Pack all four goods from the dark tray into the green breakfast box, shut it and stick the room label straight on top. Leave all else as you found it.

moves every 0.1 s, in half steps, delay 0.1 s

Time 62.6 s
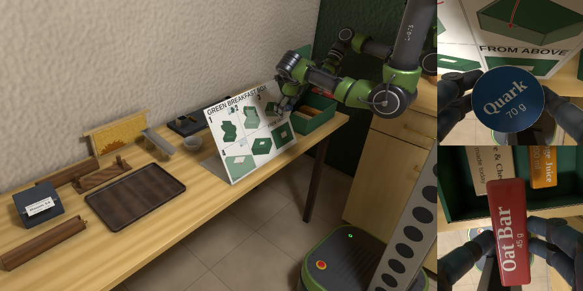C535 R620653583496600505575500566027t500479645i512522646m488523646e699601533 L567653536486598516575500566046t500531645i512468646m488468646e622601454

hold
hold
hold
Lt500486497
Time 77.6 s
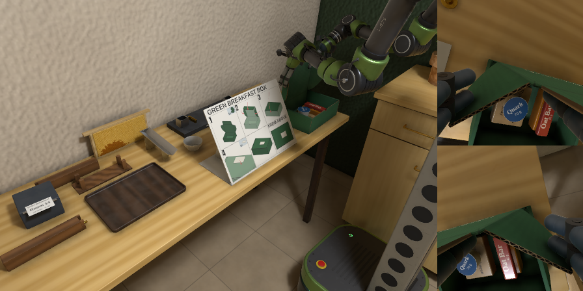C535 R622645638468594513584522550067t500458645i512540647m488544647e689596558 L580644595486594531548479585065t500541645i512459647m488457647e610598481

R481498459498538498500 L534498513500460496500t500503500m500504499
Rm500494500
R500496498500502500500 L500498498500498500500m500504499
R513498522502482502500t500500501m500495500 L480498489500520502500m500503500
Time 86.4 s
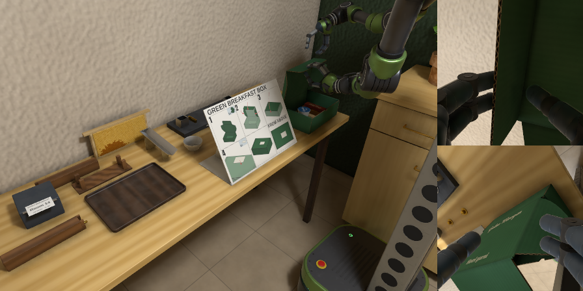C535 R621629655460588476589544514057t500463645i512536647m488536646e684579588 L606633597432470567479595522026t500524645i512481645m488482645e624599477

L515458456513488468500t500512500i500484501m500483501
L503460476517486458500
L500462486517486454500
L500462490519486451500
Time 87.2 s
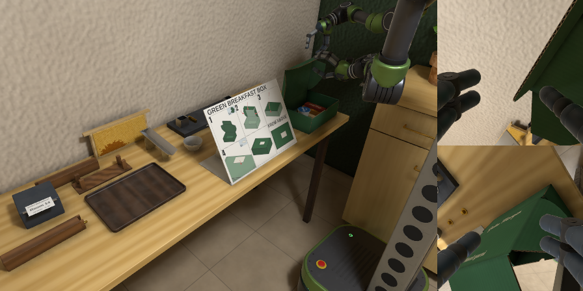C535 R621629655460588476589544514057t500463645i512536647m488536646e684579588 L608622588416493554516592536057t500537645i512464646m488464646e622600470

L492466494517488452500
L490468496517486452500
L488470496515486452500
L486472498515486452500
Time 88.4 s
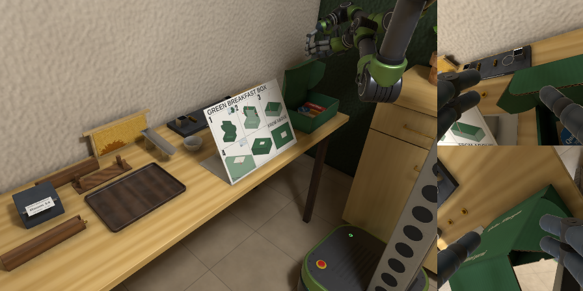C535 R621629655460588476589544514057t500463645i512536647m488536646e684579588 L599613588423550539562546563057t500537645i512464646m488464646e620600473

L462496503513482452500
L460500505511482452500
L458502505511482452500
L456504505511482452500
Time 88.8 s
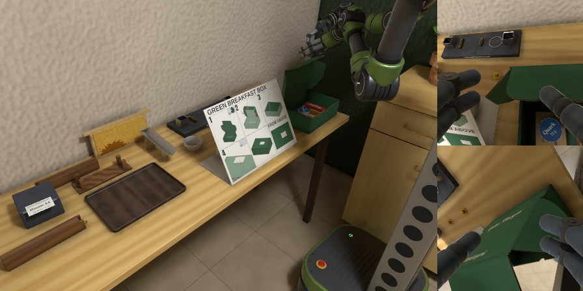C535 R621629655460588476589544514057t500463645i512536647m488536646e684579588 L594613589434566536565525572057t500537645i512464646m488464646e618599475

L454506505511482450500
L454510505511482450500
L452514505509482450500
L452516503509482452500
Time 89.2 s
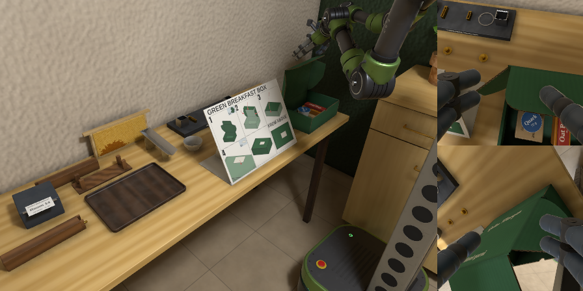C535 R621629655460588476589544514057t500463645i512536647m488536646e684579588 L587615591451580534562504579057t500537645i512464646m488464646e615599477

L450516505509482452500
L450518505509482452500
L450520503509482450500
L448522503509482450500
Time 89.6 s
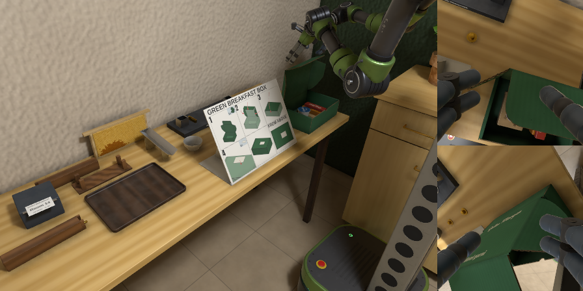C535 R621629655460588476589544514057t500463645i512536647m488536646e684579588 L581618592467588534554488583057t500537645i512464646m488464646e612598479

L448524503509480450500
L448524503509480452500
L448526503509480452500
L446526504509482452500
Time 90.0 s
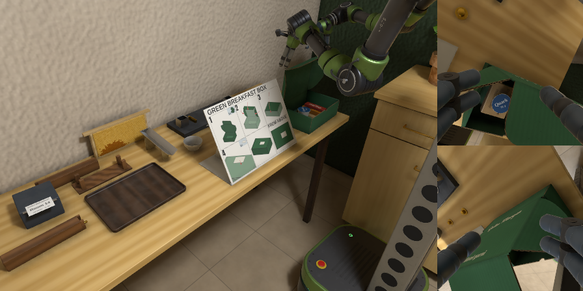C535 R621629655460588476589544514057t500463645i512536647m488536646e684579588 L573622593491593536537470588057t500537645i512464646m488464646e606597482

R500498496498502500500 L446528504509482452500
R502498494 L446532502509480452500
L452526501507482458500
R502498494 L468518499505488472500
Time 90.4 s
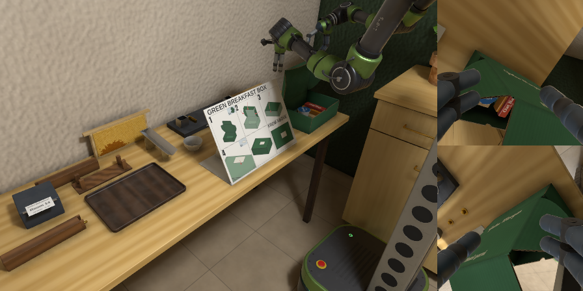C535 R621629655459588476589544513057t500463645i512536647m488536646e684579588 L565627594511591540519458589057t500537645i512464646m488464646e601596484

hold
L494502496
hold
hold
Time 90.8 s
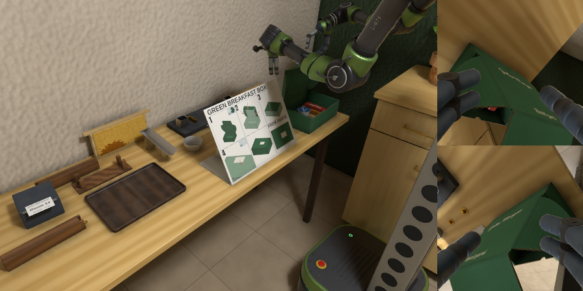C535 R621629654459588476589544513057t500463645i512536647m488536646e685580587 L562629594518589542512456589057t500537645i512464646m488464646e600595484

hold
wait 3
L502498496
hold
hold
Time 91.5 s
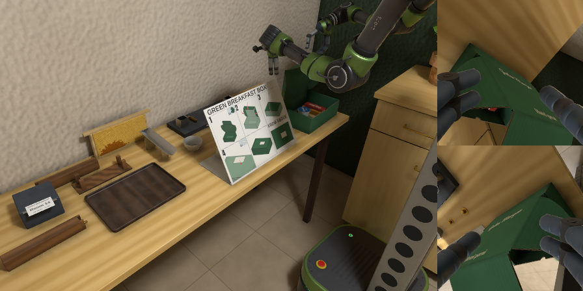C535 R621629655459588476589544513057t500463645i512536647m488536646e685579587 L562629594518589542512456589057t500537645i512464646m488464646e600595484

hold
hold
R494532490 L508532506
R488566482 L516566514
R481596475 L525596521
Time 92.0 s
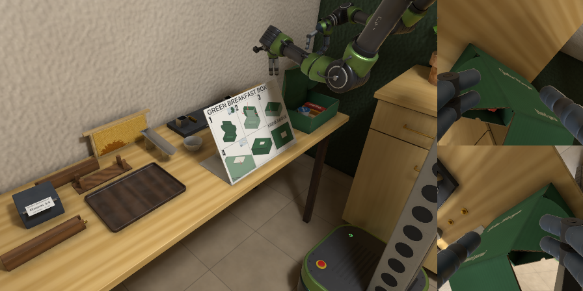C535 R621631654459588476589544513057t500463645i512536647m488536646e684579587 L563631595518589542512456589057t500537645i512464646m488464646e600595484

R481600471 L529602521
R493576460 L538578507
R509544448 L550546489
R520518435 L561518478
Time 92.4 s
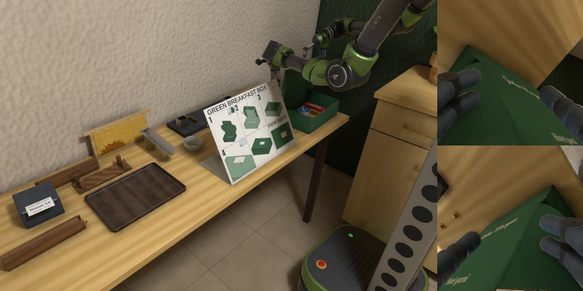C535 R619646649459588475589544513057t500463645i512536647m488536646e684581585 L568646598518589542512456589057t500537645i512464646m488464646e602595485

R522504429 L565504476
R512502428 L570502486
R502504428 L568504496
R504512436m500498500 L562512494
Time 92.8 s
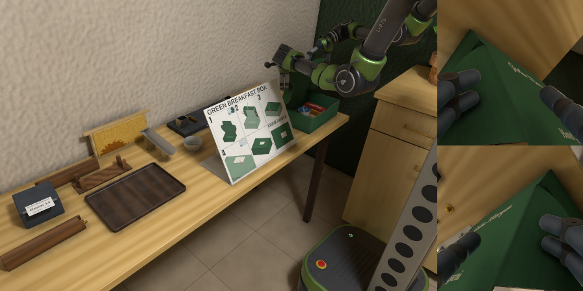C535 R621646639459588476589544513058t500463645i512536647m488539647e687589574 L579647595518589542512456589058t500537645i512464646m488461647e607598480

R516522442 L556522482m500503500
R529532449m500496500 L549532469m500504500
R537540451 L545538463m500505500
R537546455m500496500 L543546461
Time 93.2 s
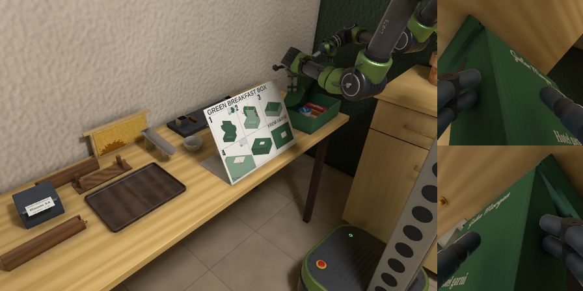C535 R624650632460588476589544513058t500463645i512536647m488539646e689592567 L585650593518589542512456589058t500537645i512464646m488461647e609599476

R535550459m500496500 L539550463m500505500
R533554463m500495500 L535554465m500505500
R529556467 L531556469m500505500
R519542475 L523542477
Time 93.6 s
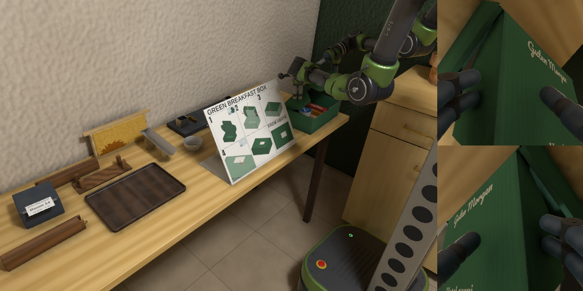C535 R630659625459588476589544513057t500463645i512536647m488537647e692595561 L592659587518589542512456589057t500537645i512464646m488463647e613600470

R512526484502502500500 L512522484m500504500
R504506492512500494500 L498492486
R502496494522500487500 L483464480
R500490496531500481500 L477436475
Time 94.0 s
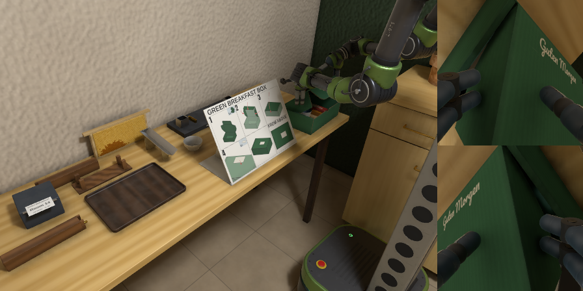C535 R631661624462590480590542515056t500463645i512536647m488535646e693596558 L592660585518589542512456589056t500537645i512464646m488465647e614600468

R500488494535500477500 L475420467500500502500m500502500
R498488496537500477500 L483426460498502514500m500499500
R498486496537498477500m500498500 L495438458497506528500m500497500
R498488496537498477500 L511450464495510540500
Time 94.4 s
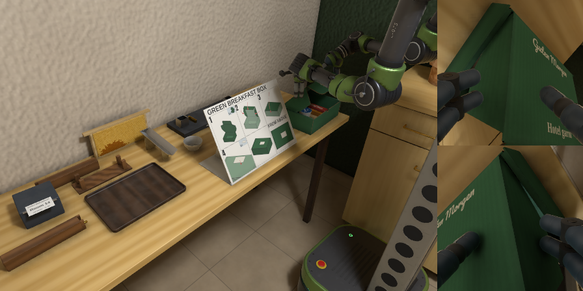C535 R631660624473596498594527522057t500462645i512536647m488536647e694598550 L589649579513590541515457589056t500537645i512464646m488466647e616601462

R500488496537498475500 L525452473495514546500
R500488498539500475500 L540456483495518546500
R500488498537500477500 L550458489495520546500
R500492498528500483500m500501500 L560464492495522546500
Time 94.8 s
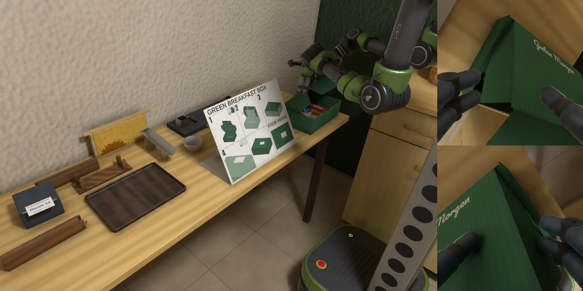C535 R631658624485597517596510526057t500462645i512536647m488534647e695600542 L594642576494592539532465588056t500537645i512464646m488464647e618601457

Rm500502500 L566470496495524544500
Rt500502501 L570478498495524544500
L572486500495524544500
L576492502497524544500
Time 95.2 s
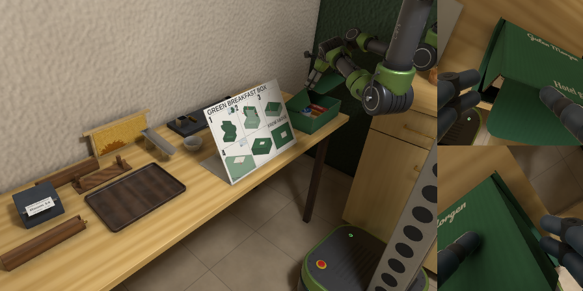C535 R631658624489597524596504527057t500462646i512536647m488536647e696600540 L604638576477590538550478584056t500537645i512464646m488464647e619601454

L578498502497524544500
L582512504497526544500
Rt500502499 L580522506497524542500
L560522506499518530500
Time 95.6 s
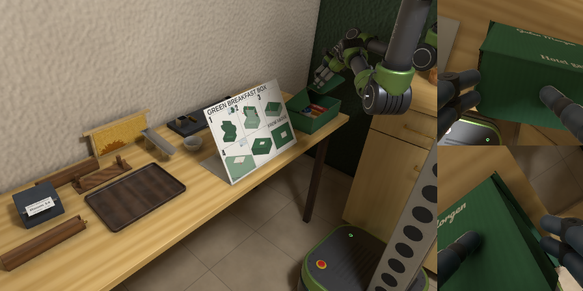C535 R631658624489597524596504527057t500462646i512536647m488536647e696600540 L615640577461583540564493576056t500537645i512464646m488464647e618601455

hold
L514506500500506506500
hold
L502500496
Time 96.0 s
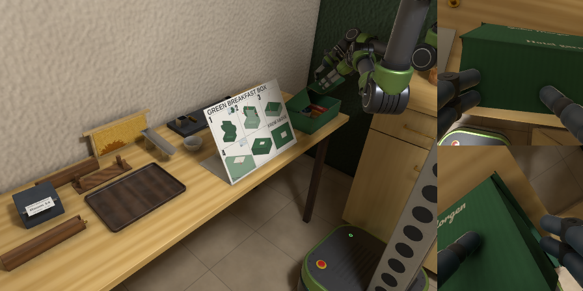C535 R631658625489597523596504527057t500462645i512536647m488536647e696600540 L619641577457580542568498573056t500537645i512464646m488464647e618601456

hold
L502496498
R506502494502498500500 L500488498
R510506490 L500482496
R510508490502498498500 L502498492498500500500
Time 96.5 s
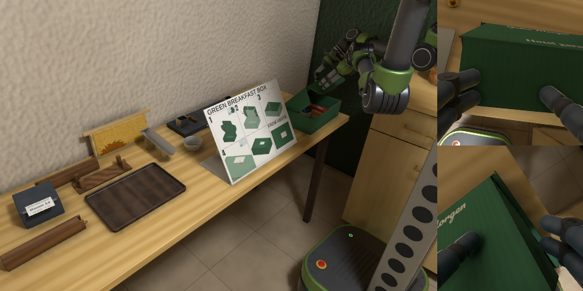C535 R631658625489597524596504527057t500462645i512536647m488536647e696600540 L619641577457580542569498573056t500537645i512464646m488464647e618601456

L506520490
L510542488
L510550488
L508550492
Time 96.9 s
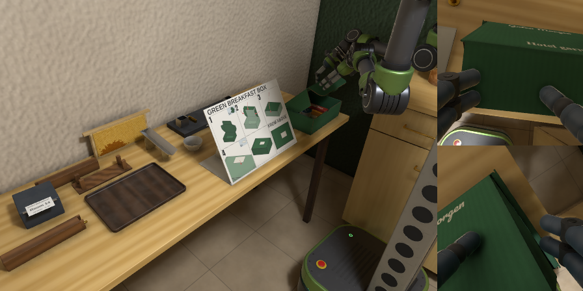C535 R632659624489596524596504527057t500462645i512536647m488536647e697600539 L620643576457580541568499573056t500537645i512464646m488464647e618601455

L502546496
L496546502
L492546506
R504500496 L488548508
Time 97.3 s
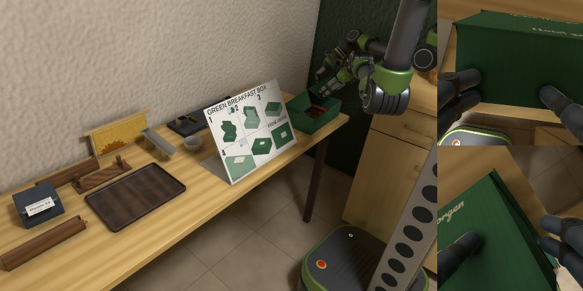C535 R633659623490596524596503528056t500463645i512536647m488536647e697600539 L620651576457580541568499573056t500537645i512464646m488464647e618601455

R506502494 L488550510m500499500
R510506490t500501501 L488554508
R512510486 L490556506
R516514484t500499500 L494552504
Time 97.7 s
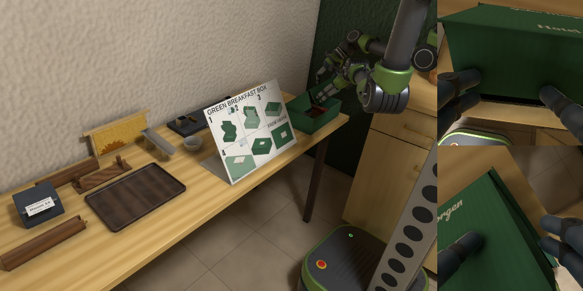C535 R633660623490596524596503528056t500463646i512536647m488536647e697600538 L619659578457580541568499573057t500537645i512464646m488463647e618601457

R515516482 L498548500i500499501
R512512486 L500534500
hold
Rt500501500 Li500498501
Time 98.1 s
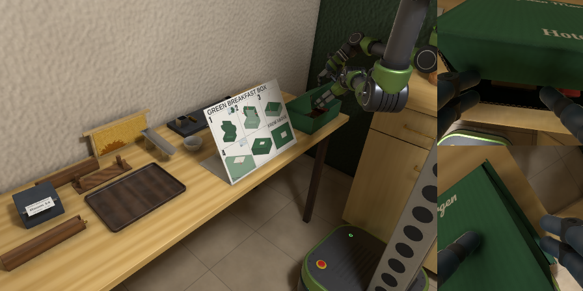C535 R635662621490596524596503527058t500461646i512536647m488536647e699601536 L618666578457580541568499573057t500537645i512464646m488463647e618601459

hold
hold
Rt500501500
R502502496t500502500 L500500498i500501500
R506506492 L500508496
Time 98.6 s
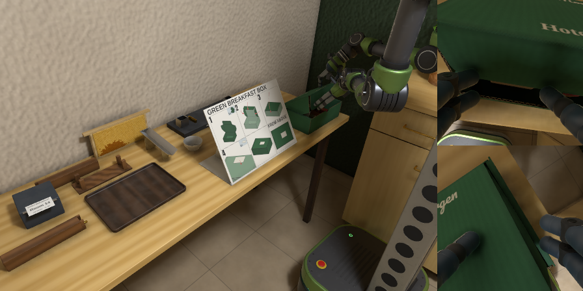C535 R636662621490596524596503527057t500462646i512536647m488536647e699601536 L618666578457580541568499573057t500537645i512463647m488463647e618601459

R510510490 L502518494
R512514486502500496500 L504526494
R514516484506500494500 L506528494
R514516484508500492500 L508530494
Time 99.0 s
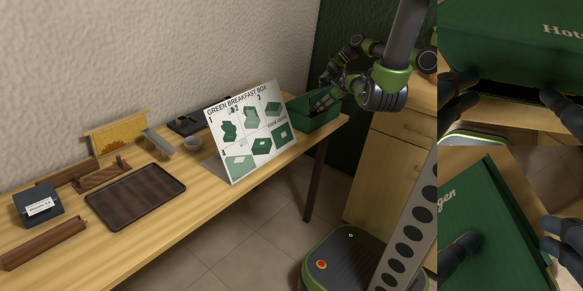C535 R637663619490596525596502527058t500461646i512536647m488536647e700601534 L619670577457580541568499573057t500537645i512463647m488463647e618601459

R514518484510498490500 L508532494
R512518484510498488500t500503500 L508532492
R512518484510500488500 L510530492
R512520484510500488500 L518518484
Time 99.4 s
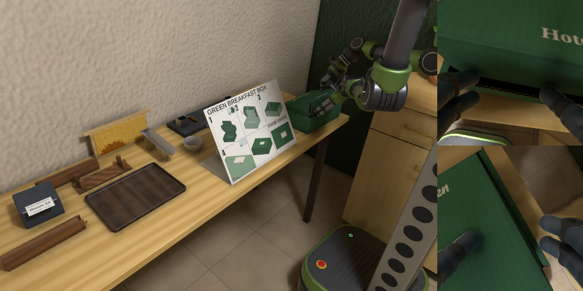C535 R638666618495595530596496527058t500461646i512536647m488536647e701601531 L620675576457580541568499573057t500537645i512463647m488463647e618601460

R512522484508500490500t500504500 L525502475
R514524484 L537482463
R514526484t500504499 L547464451
R514528486 L544442441
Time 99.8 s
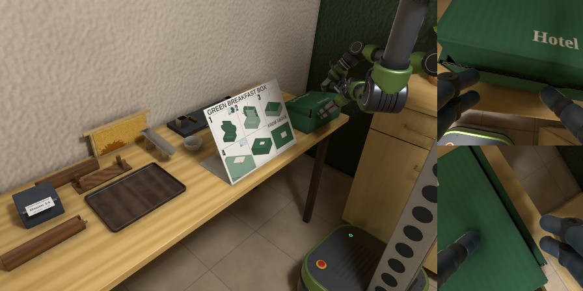C535 R640669615499594533596492527056t500463645i512536647m488536647e702601529 L625674572457580542569499573057t500537645i512463647m488463647e618601456

R512532486 L532424439500498498500t500496500i500504500m500504500
R512532488t500501500 L505420452500490486500t500495500i500505500m500505500
R510530490t500500501 L475424469497482474500t500495500i500505500m500505500
R506524492t500499501 L455428481497476464500t500495500i500506500m500505500
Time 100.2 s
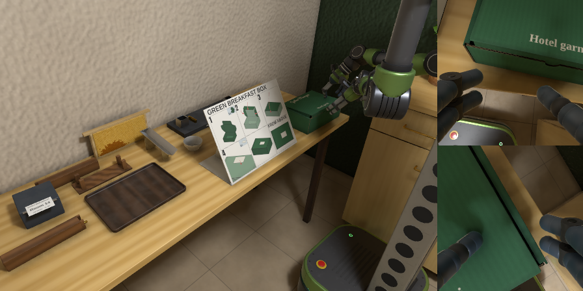C535 R642674614499594533596491527054t500465645i512536647m488536647e703601528 L627663564460583540566495575049t500533645i512467647m488467647e615600447

R504518496 L448428483499472458500t500495500i500506500m500505500
Rt500498500 L447426477501472456500t500495500i500506500m500505500
R502502498 L447424469503472454500t500495500i500506500m500505500
R502476498502500498500 L451422463505474454500t500495500i500506500m500505500
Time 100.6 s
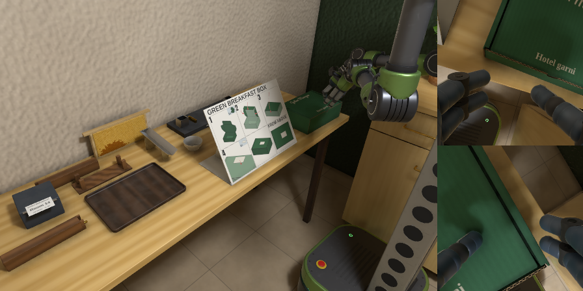C535 R642676613499594533596492527055t500464645i512536647m488536647e703601528 L619652561475591535551482584037t500527645i512474647m488473647e617599441

R500450496502498498500t500504500i500496500m500496500 L451420459507474456500t500495500i500506500m500505500
R492438496510486498500t500512500i500488500m500488500 L453422457507474456500t500495500i500506500m500505500
R484444492516472496500t500512500i500488500m500488500 L453424453509474456500t500495500i500506500m500505500
R480454491522462495500t500511500i500488500m500488500 L455426453509474456500t500495500i500506500m500505500
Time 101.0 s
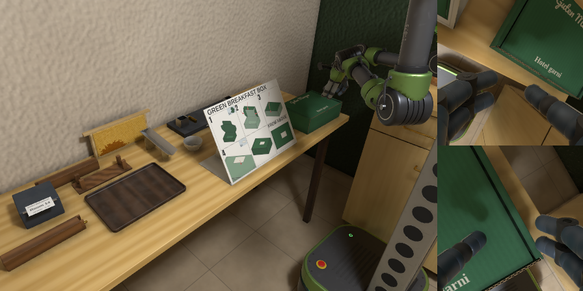C535 R642670613499594535595490530041t500471645i512530647m488529647e704601527 L613641556491593535535470589025t500522645i512481647m488478647e620598435

R476460489526456495500t500504499i500497499m500497499 L457428455511476458500t500495500i500506500m500505500
R476462489526456495500t500502500i500497500m500497500 L469448467507482470500t500495500i500506500m500505500
R476464487526454495500t500503499i500497499m500497499 L483468480t500495500i500505500m500505500
R476464489526454495500t500509497i500493498m500492498 Lt500495500m500505500
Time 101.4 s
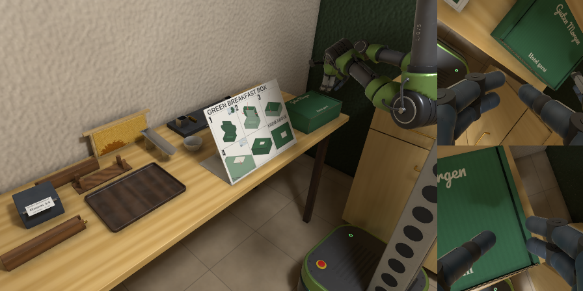C535 R637662612491587548584481551026t500478645i512522646m488521646e706600524 L607631549507592540516460590011t500515645i512488647m488485647e628596430

R476464489526454493500t500501500i500499500m500499500 Lt500496500m500505500
R474464489526454493500t500504499i500496499m500496499 Lt500497499i500504499m500503499
R474464489526454493500t500496502i500501501m500502501 Lt500499500i500500499m500502500
R476464489526454495500i500501501m500502501
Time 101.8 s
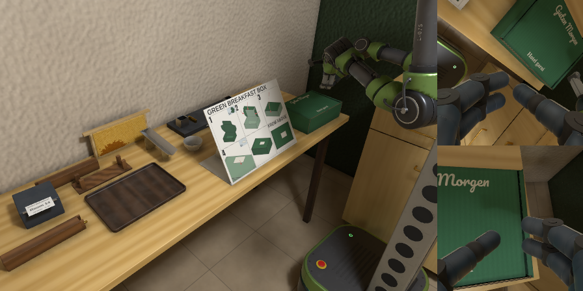C535 R633657610481581556568470567018t500482644i512518645m488517645e708600522 L606630549507591540515460590004t500511645i512491646m488489646e628596430

R476464487526454495500 Li500499500
R474464489526454495500 Lm500501500
R474464489526454493500
R472464491526454493500
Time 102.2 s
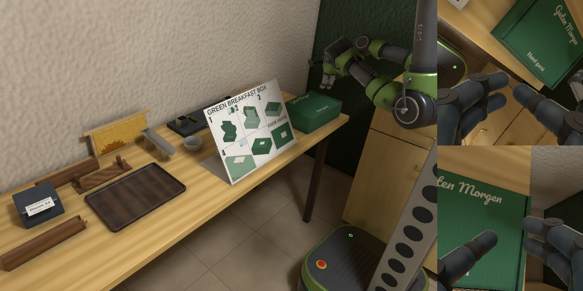C535 R629651609468573560550458576023t500479645i512520646m488520646e709600521 L606630549507591540515460590004t500511645i512490646m488490647e628596430

R472464491526454493500
R472464491526454493500
R472462491526454493500
R472464491526454493500
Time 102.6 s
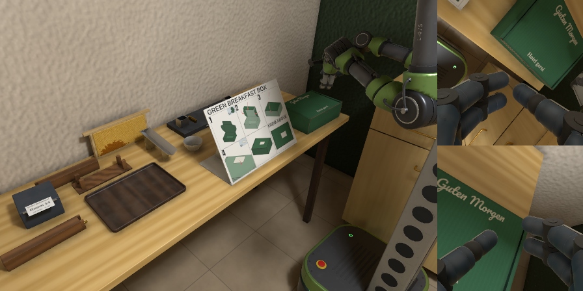C535 R624646608456566561528446579023t500479645i512520646m488520646e709600522 L606630549507591540515460590004t500511645i512490646m488490647e628596430

R472464491526454493500
R470464491526454493500
R470464491526454493500
R468464493526454493500
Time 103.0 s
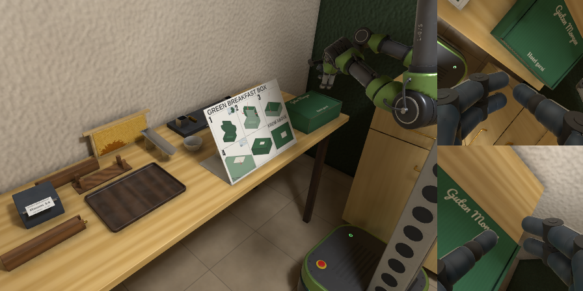C535 R619640606443560557507434575023t500479645i512520646m488520646e708600523 L606630549507591540515460590004t500511645i512490646m488490647e628596430

R468464493526454493500
R470462493526454493500
R470464493526454493500
R470464493526454493500
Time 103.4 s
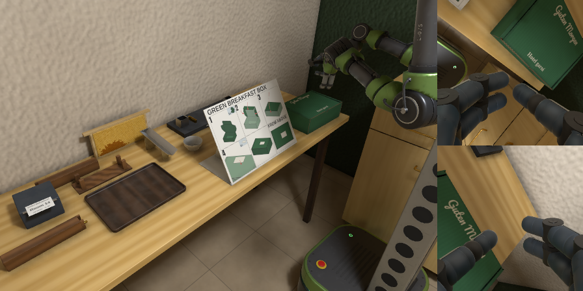C535 R613634605432554549487425564023t500479645i512520646m488520646e706600525 L606630549507591540515460590004t500511645i512490646m488490647e628596430

R468464493526454493500
R468462491526454491500
R468462491526456491500
R470462491526454493500
